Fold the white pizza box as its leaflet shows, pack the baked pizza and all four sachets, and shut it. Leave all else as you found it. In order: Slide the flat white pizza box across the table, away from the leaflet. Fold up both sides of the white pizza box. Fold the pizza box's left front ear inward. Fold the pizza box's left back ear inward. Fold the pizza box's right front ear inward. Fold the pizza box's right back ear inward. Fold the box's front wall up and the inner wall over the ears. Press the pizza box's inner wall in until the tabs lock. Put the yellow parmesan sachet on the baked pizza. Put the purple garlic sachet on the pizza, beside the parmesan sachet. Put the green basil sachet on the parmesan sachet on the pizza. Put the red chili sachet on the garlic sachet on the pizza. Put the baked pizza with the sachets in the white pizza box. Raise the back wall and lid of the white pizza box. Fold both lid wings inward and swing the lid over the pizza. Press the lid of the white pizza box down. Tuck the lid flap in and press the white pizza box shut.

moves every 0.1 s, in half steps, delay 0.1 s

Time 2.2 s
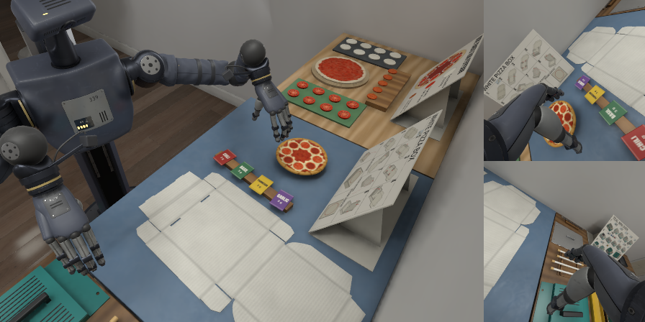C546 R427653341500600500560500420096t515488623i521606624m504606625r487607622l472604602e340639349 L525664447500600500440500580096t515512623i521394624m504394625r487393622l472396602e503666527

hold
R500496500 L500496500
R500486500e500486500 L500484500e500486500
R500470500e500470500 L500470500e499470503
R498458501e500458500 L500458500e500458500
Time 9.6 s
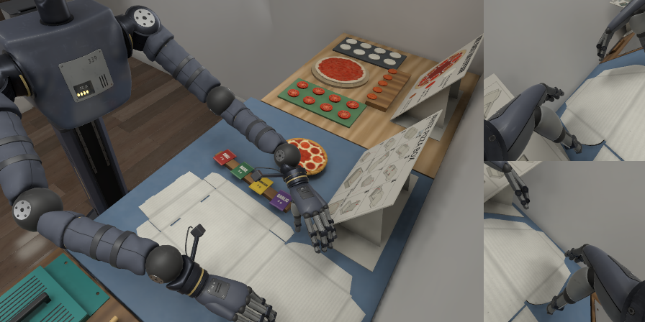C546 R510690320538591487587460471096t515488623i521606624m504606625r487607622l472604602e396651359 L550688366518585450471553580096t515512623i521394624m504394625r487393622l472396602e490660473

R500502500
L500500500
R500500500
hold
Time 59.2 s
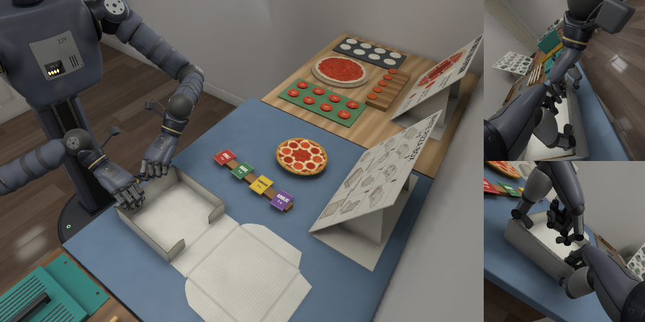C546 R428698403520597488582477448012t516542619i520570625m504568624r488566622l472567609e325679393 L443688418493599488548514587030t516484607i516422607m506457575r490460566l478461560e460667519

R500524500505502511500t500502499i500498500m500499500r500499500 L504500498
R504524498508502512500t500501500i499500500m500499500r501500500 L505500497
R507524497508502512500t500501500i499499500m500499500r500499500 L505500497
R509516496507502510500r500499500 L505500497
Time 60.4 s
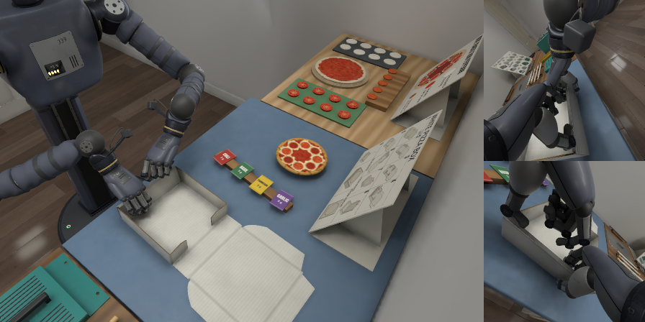C546 R431701401504600498583495444022t516534623i521571625m504570625r488567622l472568609e335678393 L445688418494599488549513586030t516484607i516422607m506457575r490460566l478461560e461666518

R495502503497500495500t505534482i499482495m500491497r500497499 L500500500
R494500505495500494500t505536480i499480494m500490497r500496499
R494502505495500494500t505534481
R494502505497500493500t505533482i500479494r501495499
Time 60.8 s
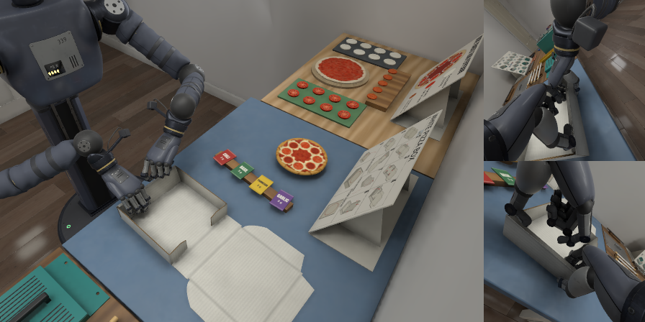C546 R431701402508600495583490444017t516538622i520571625m504570625r487567622l472568609e333678393 L445688418494599488549513586030t516484607i516422607m506457575r490460566l478461560e461666518

R494500505497500493500
R494500505495500494500t505530483m500490497r501495499e486498498
R493502503495500494500t505531482i499478493m500489496r500495499l500498500
R494500505497500493500
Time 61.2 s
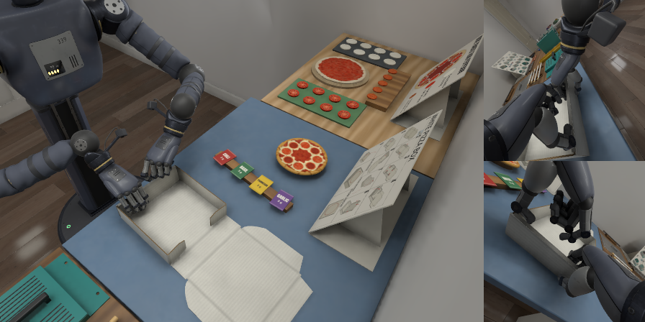C546 R429701402513599491582484445012t516542621i521569625m504568624r488566622l472568609e329679394 L445688418494599488549513586030t516484607i516422607m506457575r490460566l478461560e461666518

R495500504497500493500
R497500503t505529483i500479493m500490497r500495499l500498500
hold
R500500500
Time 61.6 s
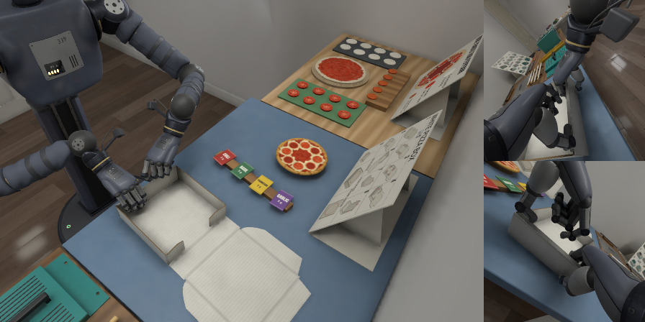C546 R429701403517598489581480446005t516545620i521567625m504565624r488563621l472565609e327679394 L445688418494599488549513586030t516484607i516422607m506457575r490460566l478461560e461666518

Ri499480493m501491497r501496499l501499500
hold
hold
hold
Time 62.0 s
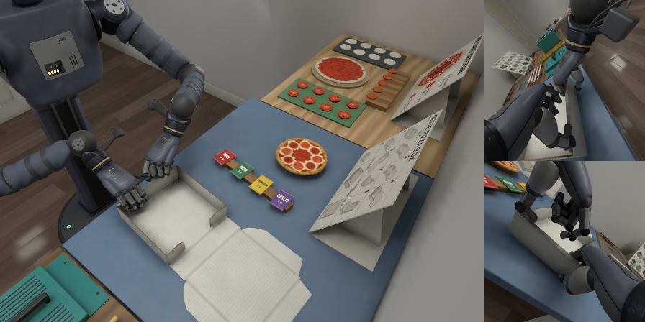C546 R429701403517598489581480446002t517547619i520566624m504564624r488562621l473564609e327679394 L445688418494599488549513586030t516484607i516422607m506457575r490460566l478461560e461666518

hold
R497498499 L498498501
hold
R498500501
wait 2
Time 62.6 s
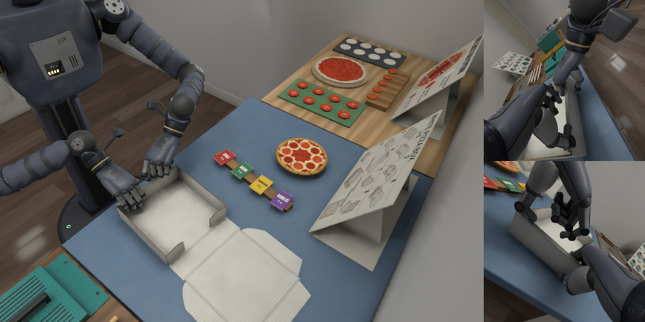C546 R428701403517598489581480446002t517547619i520566625m504564624r488562621l473564609e326679394 L445688418494599488549513586030t516484607i516422607m506457575r490460566l478461560e461666518

L513514499498506501500
L521526497498512501500
L514526498
Rt504525485i500479493m500490496r500496499l500499500 L506522499500504500500
